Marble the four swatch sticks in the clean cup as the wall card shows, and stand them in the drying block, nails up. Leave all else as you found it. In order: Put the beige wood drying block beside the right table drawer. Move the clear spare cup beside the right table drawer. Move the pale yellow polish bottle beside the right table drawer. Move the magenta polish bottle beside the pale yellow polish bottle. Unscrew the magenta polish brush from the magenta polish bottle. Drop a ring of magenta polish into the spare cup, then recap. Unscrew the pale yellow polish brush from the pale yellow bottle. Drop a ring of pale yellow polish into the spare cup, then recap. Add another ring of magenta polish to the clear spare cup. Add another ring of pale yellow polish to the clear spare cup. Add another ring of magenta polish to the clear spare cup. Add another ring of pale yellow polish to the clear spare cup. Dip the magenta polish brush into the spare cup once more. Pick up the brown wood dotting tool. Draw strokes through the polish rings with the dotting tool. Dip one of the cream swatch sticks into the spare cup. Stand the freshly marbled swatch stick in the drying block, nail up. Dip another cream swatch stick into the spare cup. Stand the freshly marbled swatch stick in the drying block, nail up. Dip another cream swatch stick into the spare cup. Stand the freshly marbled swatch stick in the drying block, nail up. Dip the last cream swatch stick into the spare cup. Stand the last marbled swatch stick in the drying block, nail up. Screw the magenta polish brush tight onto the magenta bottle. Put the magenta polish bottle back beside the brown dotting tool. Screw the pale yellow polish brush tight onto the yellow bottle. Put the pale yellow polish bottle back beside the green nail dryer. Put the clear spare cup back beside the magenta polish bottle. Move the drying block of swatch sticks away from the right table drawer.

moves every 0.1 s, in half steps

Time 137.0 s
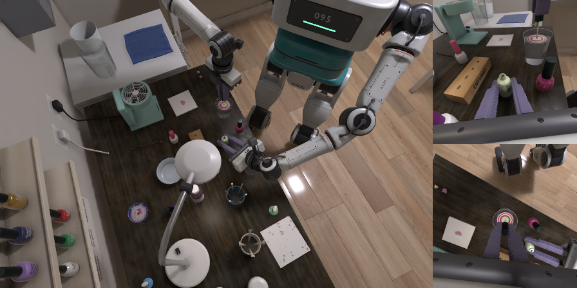C566 R499716393500600500568500427014e453641452 L497743362441550563573500569027e601685349

hold
hold
R500500500
hold
hold
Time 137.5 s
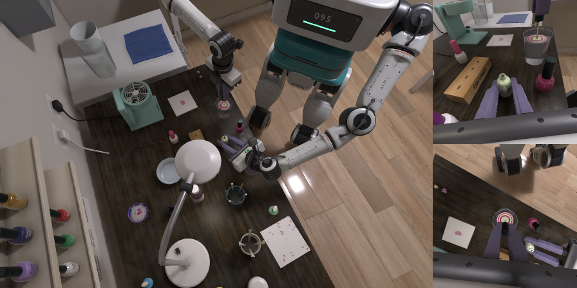C566 R499716393500600500568500427014e453641452 L497743362441550563573500569027e601685349

hold
hold
hold
hold
hold
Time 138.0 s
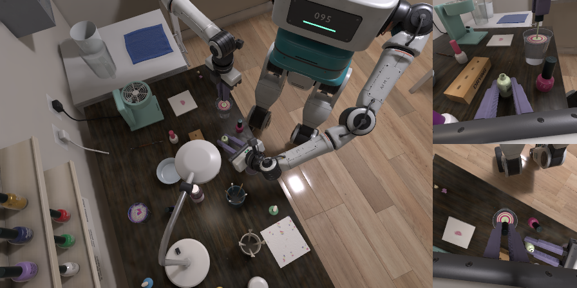C566 R499716393500600500568500427014e453641452 L497743362441550563573500569027e601685349

hold
R500484500
R499466496
R499456480e506476483
R501458458e511472460
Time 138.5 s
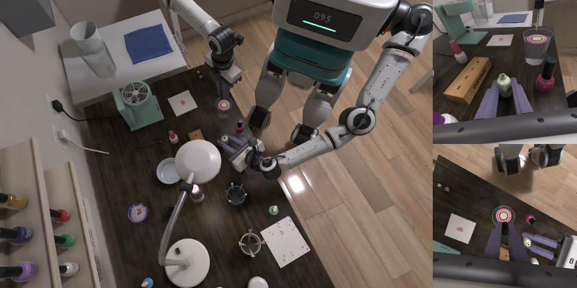C566 R499710391500600500568500427014e453638451 L497743362441550563573500568027e601685349

R502482421
R500508393
R499520387
R501522397 L500500500
R500526421
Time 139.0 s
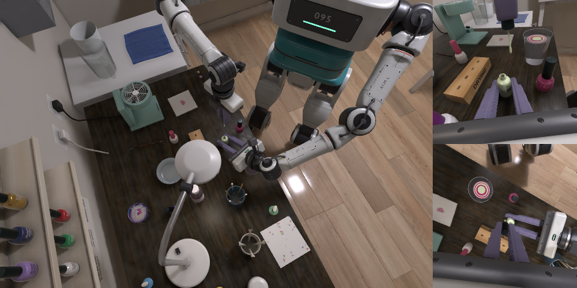C566 R499711364500600501568501427014e460637429 L497743362441550563573500569027e601685349

R499532448
R499534474
R499528492
R500516498e500500500
R500506500
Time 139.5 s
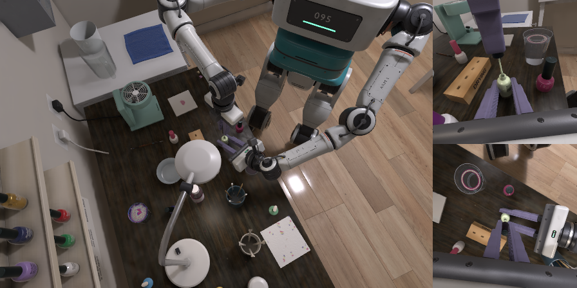C566 R499718359500600500568500427014e462640424 L497743362441550563573500569027e601685349

hold
hold
hold
hold
hold
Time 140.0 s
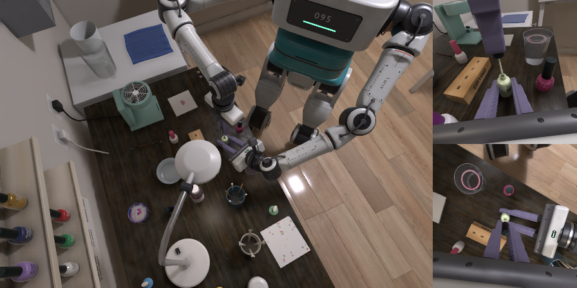C566 R499718359500600500568500427014e462640423 L497743362441550563573500569027e601685349

R500506500
R500510500
R500512500
R500510500
hold
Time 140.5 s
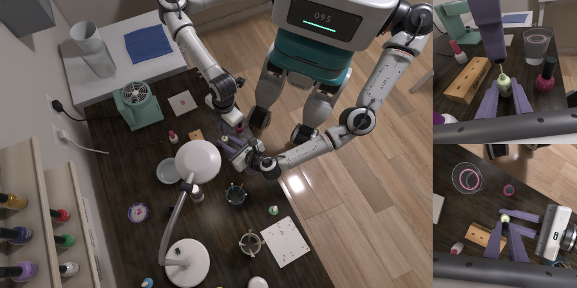C566 R499720359500600500568500427014e462641423 L497743362441550563573500569027e601685349

hold
R500500500
hold
hold
R500512500
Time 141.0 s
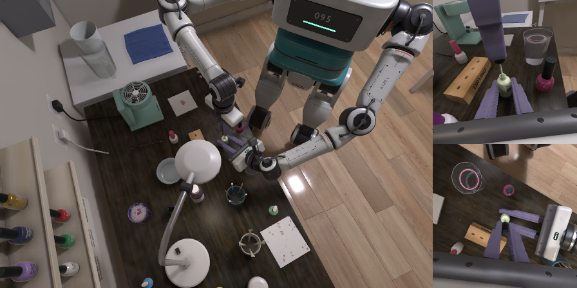C566 R499720359500600500568500427014e462641423 L497743362441550563573500569027e601685349

R500526500
R500534500
R500536500
R500530500
R500520500500500500520
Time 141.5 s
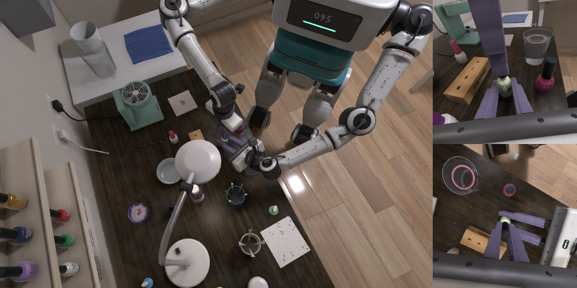C566 R499729359500600500568500427014e462645422 L497743362441550563573500568027e601685349

R500510500
hold
hold
hold
hold
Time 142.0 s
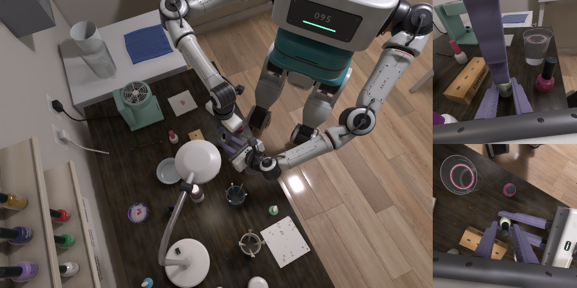C566 R499730359500600500568500427034e462646422 L497743362441550563573500568027e601685349

R500496500 L500500500500500500522
R500484500
R500466500
R502444502
R509434509
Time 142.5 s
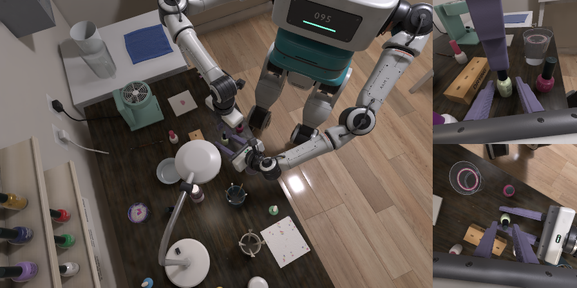C566 R500723359500600500568500427034e462642423 L497743362441550563573500568049e601685349

R534466530
R557508553e497496506
R558526557e497504504
R548524546e498502502 L502500498
R534520532e502504498 L507494491
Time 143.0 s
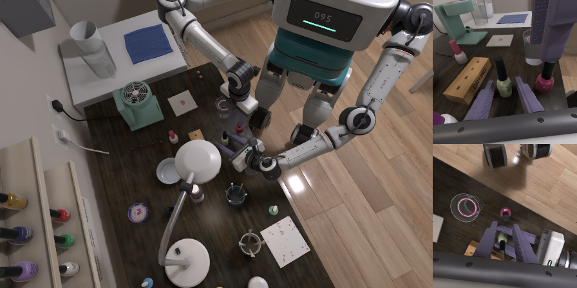C566 R513722372500600500568500427034e461641425 L497743362441550563573500568049e601685349

R523512519 L518486480
R511504511 L528474468
L540468463500500500505
L554472479
L565478504
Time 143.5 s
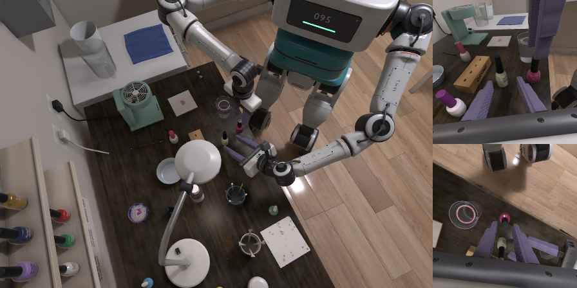C566 R515723373500600500568500427034e461641425 L508736355441550563573500569054e612683342

L573488531e595498474
L571496549e591500484
L549504552e564504494
L524512545
L502512532
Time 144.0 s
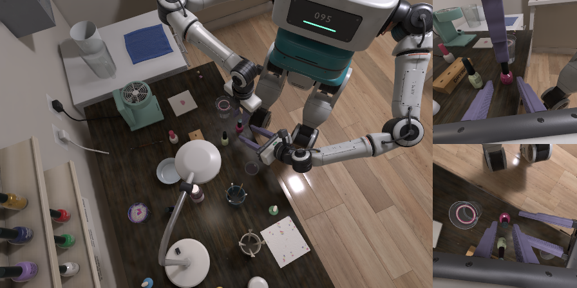C566 R515723373500600500568500427034e461641424 L520737366441550563573500569054e632684338

L492510519
L493506509
hold
L500500500
hold
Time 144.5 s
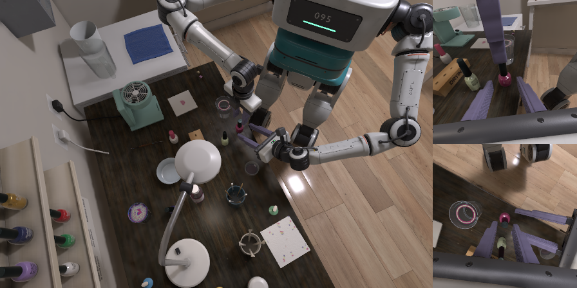C566 R515723373500600500568500427034e462641424 L519738368441550563573500569054e631685339

R500502500 L498500502
R500512500 L489506509
R498524500 L480514519
R498534500 L473520528
R498540500 L472524530
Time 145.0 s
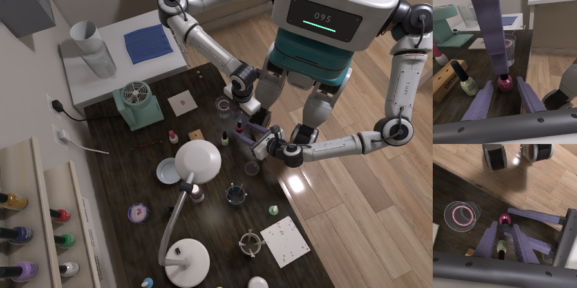C566 R514728373500600500568500427034e462643424 L516741372441550563573500568054e627686341

R500534500 L475520525
R500522500 L482514518
R500510500 L491508509
hold
hold
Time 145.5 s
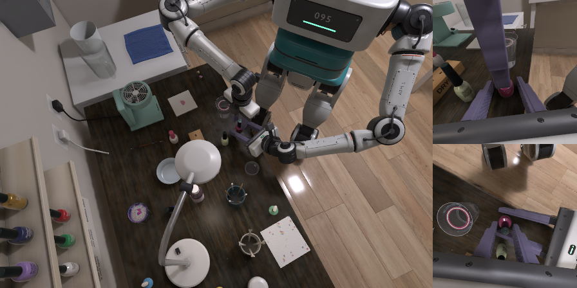C566 R514733373500600500568500427034e462646423 L512744376441550563573500568054e623689343

R500500500500500500477 L500500500500500500473
hold
hold
hold
hold
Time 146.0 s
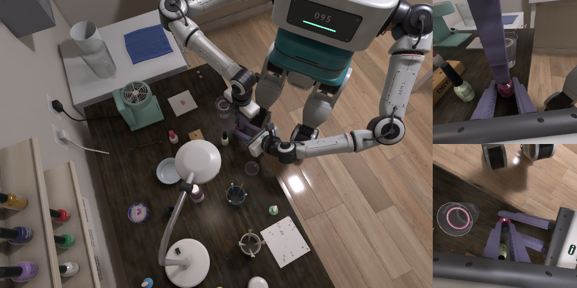C566 R514733373500600500568500427017e462646423 L512744376441550563573500569035e623689343

hold
R502498500500500500493
R502486500
R500470500 L500500498500500502495
R502446502 L502504498
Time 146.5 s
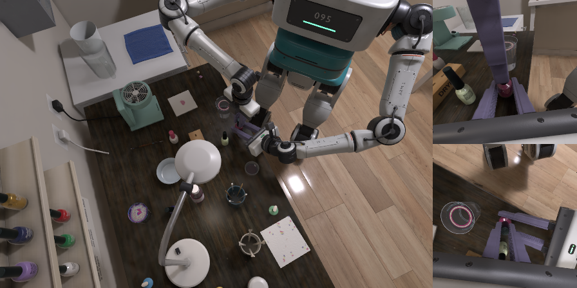C566 R514731374499600500568501427016e462645423 L511741377440548564573500568032e623689343

R499426504
R483420524
R462442549
R450452567
R447460571
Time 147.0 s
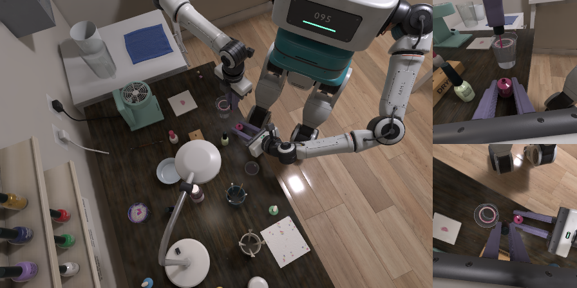C566 R506713385500600499568499427016e456638438 L512744376440549563573500568031e623689343

R454480562502500500500
R464500549
R479522527e492506535
R493536509
R498532500
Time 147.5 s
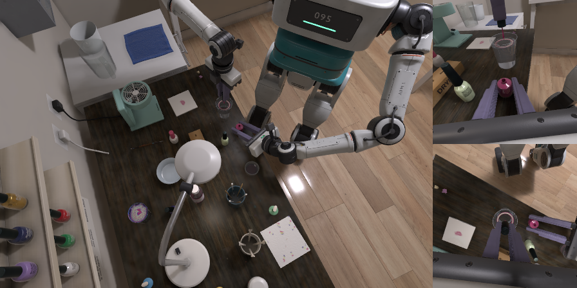C566 R499716393500600500568500427016e453640452 L512744376440549563573500568031e623689343

R500522498
R500512500
hold
hold
hold
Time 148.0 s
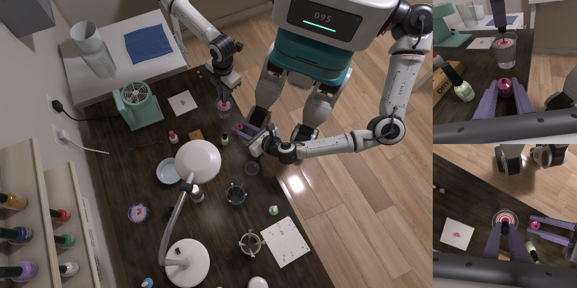C566 R499719393500600500568500427016e453641451 L512744376440549563573500568031e623689343

hold
hold
hold
R500486500
R502472498
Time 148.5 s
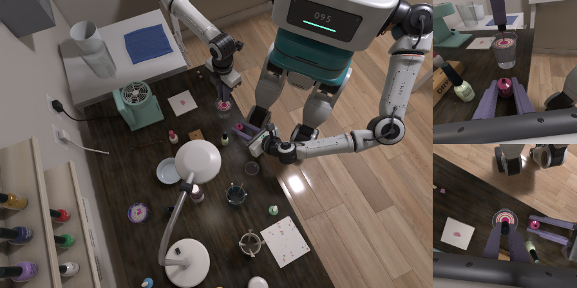C566 R499718393500600500568500427016e453641452 L512744376440549563573500568031e623689343

R509460489
R519460475
R534488451
R550522433e524498406
R554536431e530502405
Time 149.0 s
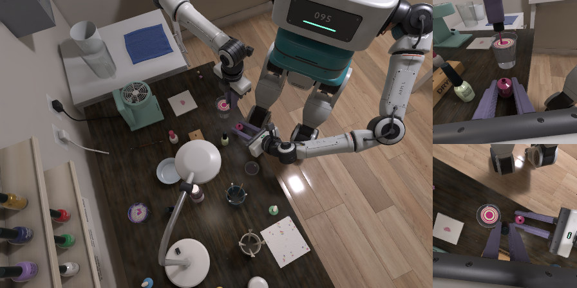C566 R508715382500600501568501427016e456638438 L512744376440549563573500568031e623689343

R546536438
R533536455
R521538475
R509534489
R502526498
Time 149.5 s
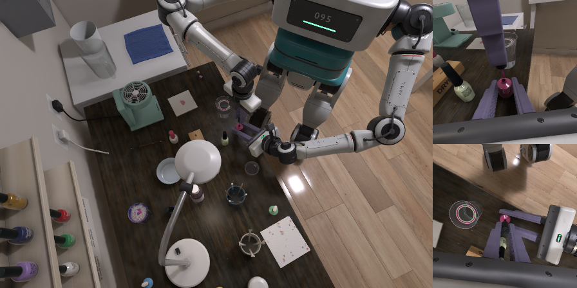C566 R514723373500600500568500427016e461641425 L512744376440549563573500568031e623689343

R500512500
R500504500
hold
hold
hold
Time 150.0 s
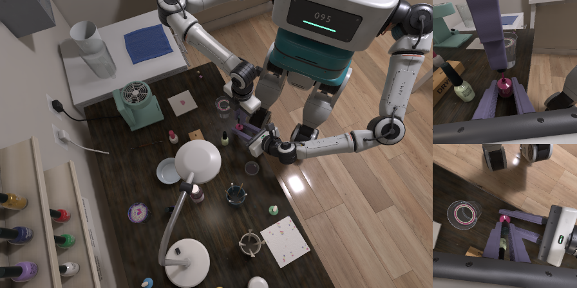C566 R514725373500600500568500427016e461642424 L512744376440549563573500568031e623689343

R500504500
R500510500
R500512500
R500510500
R500506500
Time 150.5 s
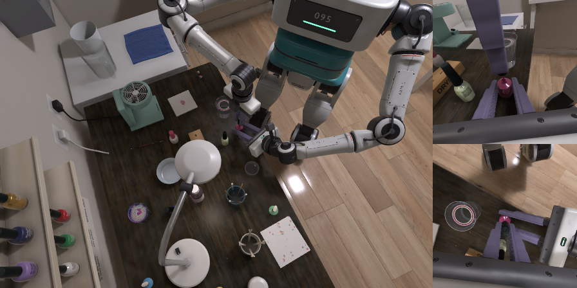C566 R514727373500600500568500427016e461643424 L512744376440549563573500568031e623689343

hold
hold
R500512502
R500524502
R500528500
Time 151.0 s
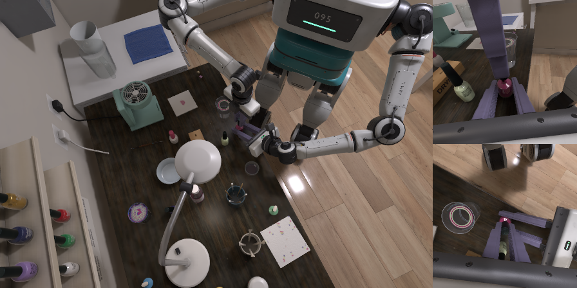C566 R514731374500600500568500427016e462645424 L512744376440549563573500568031e623689343

R500522498500500500518
R500512500
hold
hold
hold
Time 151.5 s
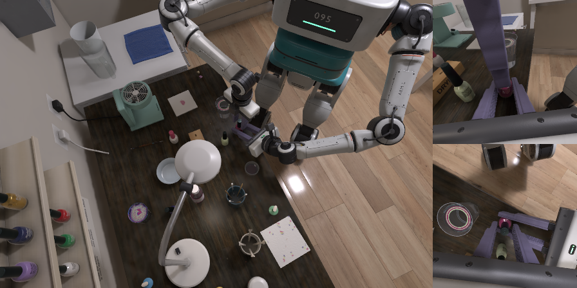C566 R514733373500600500568500427034e462647423 L512744376440549563573500568031e623689343

hold
R500498500 L500500500500500500523
R500488500
R500474500
R500456500
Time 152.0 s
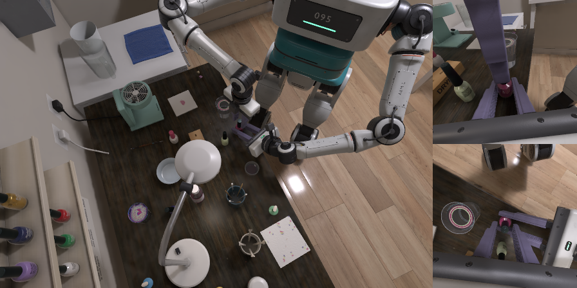C566 R514729374500600500568500427034e462645424 L512744376440549563573500568038e623689343

R500442498
R500434500e497464508
R500430500e499460508
R500438500
R500450500 L502500498
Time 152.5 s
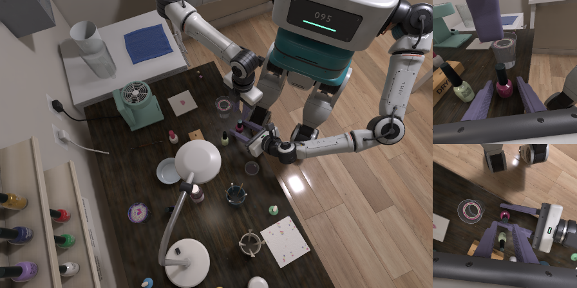C566 R514713373500600500568500427034e461637426 L512744376440549563573500568054e623689343

R500464500 L507494491
R500478500 L516486482
R500490500 L528476470
L535466461
L534452463
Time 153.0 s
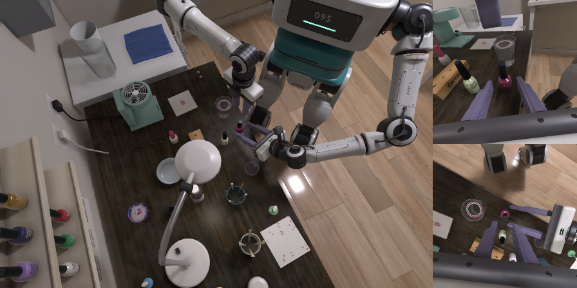C566 R514708373500600500568500427034e461634426 L517739370440549563573500569054e629686340

L527440472
L516426484
L505420495
L500428500
L500442500
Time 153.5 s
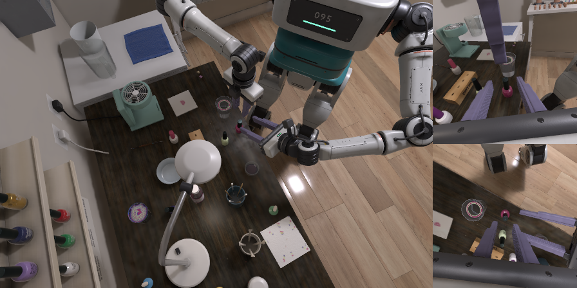C566 R514708373500600500568500427034e461634426 L521719366440550563573500569054e635677335

L500458500e503474490
L500474500
L500488500
hold
hold
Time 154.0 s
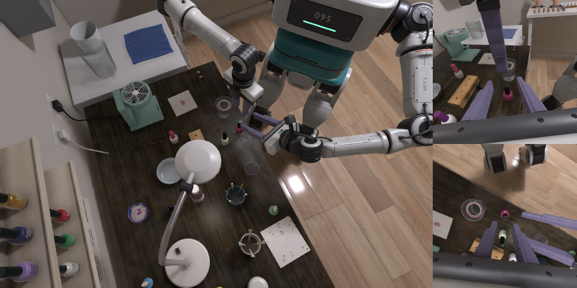C566 R514708373500600500568500427034e461634426 L521714366440549563573500568054e635673334

hold
B504500505
B513500519
B524501537
B532501549
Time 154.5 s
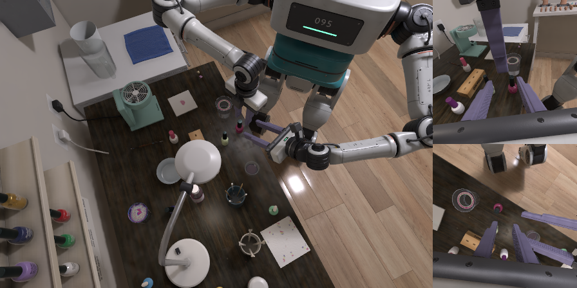C566 R517708362500600500574500432034e460634415 L524714355436550559568500574054e639673332

R501500496 B533501550
B527501541
B516501525
B505501504
R499500504 B500500483
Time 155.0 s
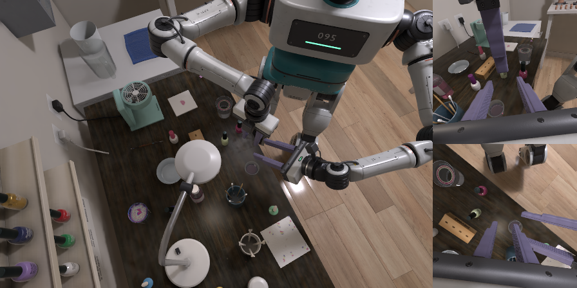C566 R522708345500600501580501440034e461634388 L530714339430549552560500580054e648673328

B501500465
R496502502 L496502502 B504500450
B506500440
B506499435
B506499435
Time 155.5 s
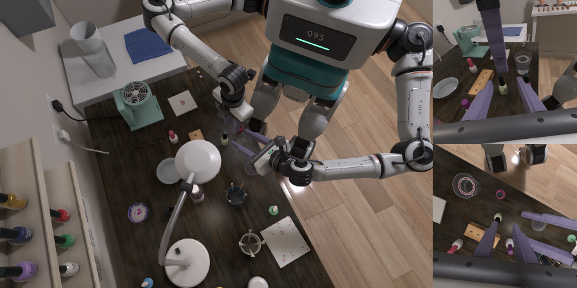C566 R504708359500600500565500424034e454634411 L511714351443549566576500565054e627673316

B506500439
B505500449
B503500464
B502500482
hold
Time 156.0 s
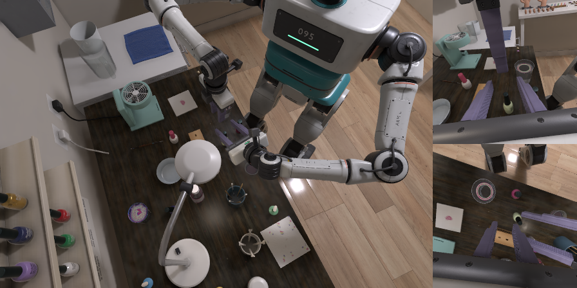C566 R494708369500600500554500416034e452634430 L499714360453550573584500554054e606673308

R502500498 L501500496
hold
hold
R498500500500502500490
R490504497500516500500
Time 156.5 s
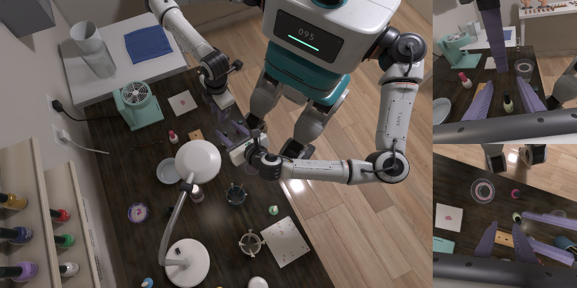C566 R494708368500600500553500415034e452634430 L500714360452549573584500555054e607673308

R475508497500534500500
R459512495500558500500
R444516491500578500500
R436520490500590500500
R434520490500594500500e494504519
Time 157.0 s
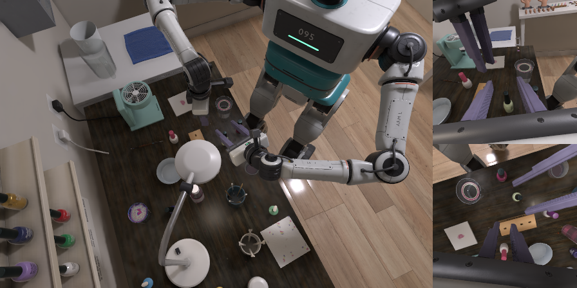C566 R483712366501600500498500400024e450637434 L500714360452549573584500555054e607673308

R434520490500594502500
R434518490500594502500
R434520492500594500500
R432520491498594500500
R434520490500594502500e500504500
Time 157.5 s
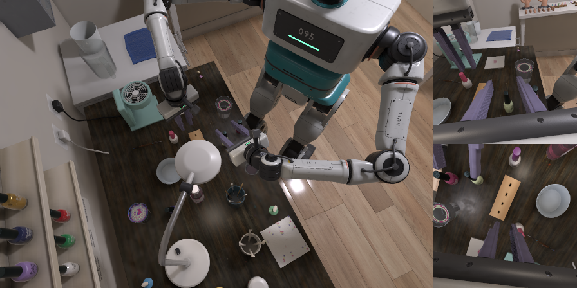C566 R463718364501600500416501446024e449639437 L500714360452549573584500555054e607673308

R434520490500594502500e500504500
R434518488498594502500e500506498
R432520491500594502500e501508492
R434518490500594500500e502506486
R436520490500594500500e502510488
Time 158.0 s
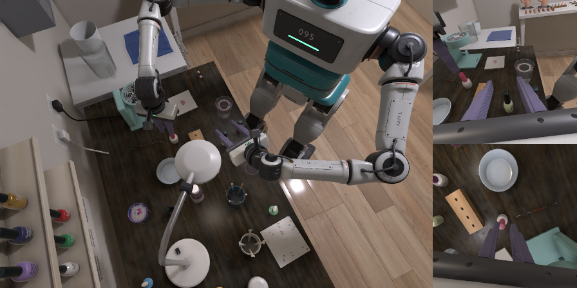C566 R445723361501600500405501532024e450641435 L500714360452549573584500555054e607673308

R434520490500594502500
R434520490500594502500
R434520490498594502500
R436522490498590502500
R451534492500570502500
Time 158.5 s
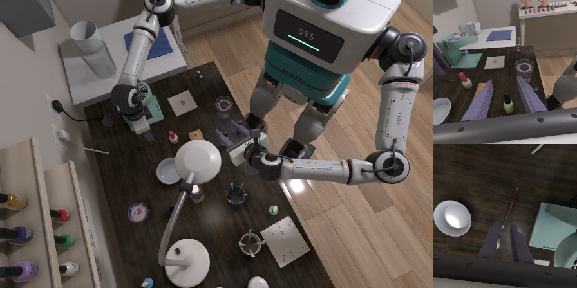C566 R428728359501600500456500590024e451645429 L500714360452549573584500555054e607673308

R469544494500544502500
R486542498500520502500
R496530499
R500514500
R500504500
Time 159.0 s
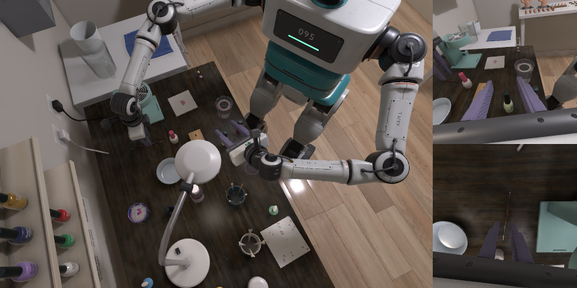C566 R424737358500600500475500597024e452650425 L500714360452549573584500555054e607673308

hold
hold
R498512500
R496526502500498500500
R496534502
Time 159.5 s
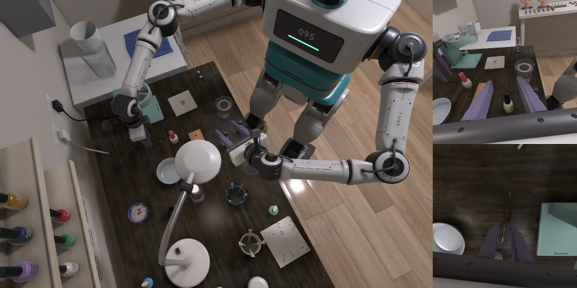C566 R424741358500600500474500597024e453652424 L500714360453549573584500555054e607673308

R498534500500498500500
R500532500
R500524500
R500512500
R500504500500500500476
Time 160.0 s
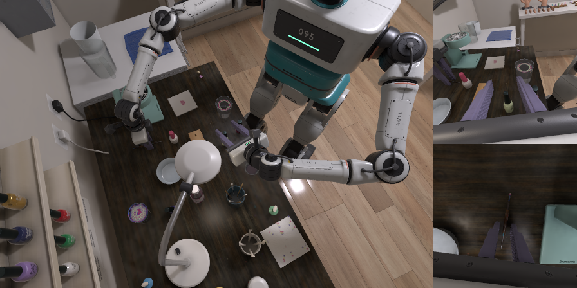C566 R424747358500600500474500596024e453656423 L500714360453549573584500555054e607673308

hold
hold
hold
hold
hold
